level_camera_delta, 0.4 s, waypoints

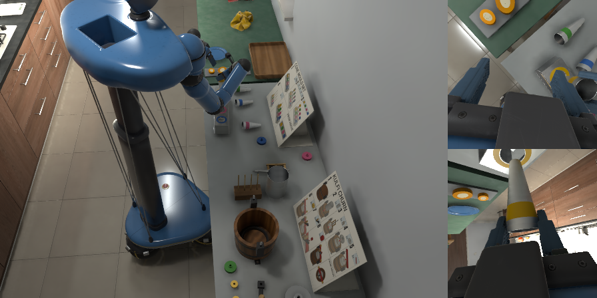R -15 1402 1797, -54 69 48, -66 0 -75, 44. L -93 1360 1897, 31 91 29, 69 0 -72, 94. Base. Camera 1587, 0 75 66, 100 0 0

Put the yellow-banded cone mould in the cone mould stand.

R500522500499500500487 L500500500 B500500500
